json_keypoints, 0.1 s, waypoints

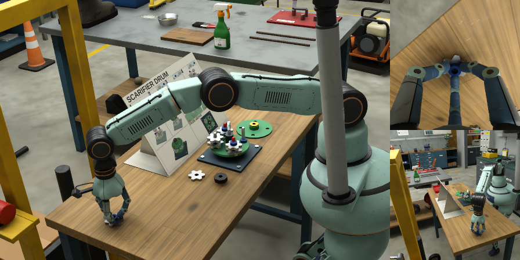R 486 472 24, 0 0 -100, 43 -90 0, 20, tips 0 -19 146, 15 9 146, -15 9 146. Base. Camera -364 1314 975, 47 -73 -50, -86 -51 -7
{"arm": {"points": [485.8, 471.0, 143.8, 477.3, 489.7, 23.9, 494.5, 453.5, 23.7], "thumb": [0.0, -18.8, 145.6], "index": [15.4, 8.9, 145.6], "middle": [-15.2, 8.7, 145.6]}, "base": [0.0, 0.0, 0.000]}

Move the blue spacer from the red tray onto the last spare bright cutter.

{"arm": {"points": [485.7, 471.3, 142.6, 470.1, 504.4, 22.7, 501.3, 438.9, 22.5], "thumb": [0.0, -35.3, 146.2], "index": [31.0, 17.4, 146.2], "middle": [-30.7, 18.1, 146.1]}, "base": [0.5, -0.4, 0.001]}
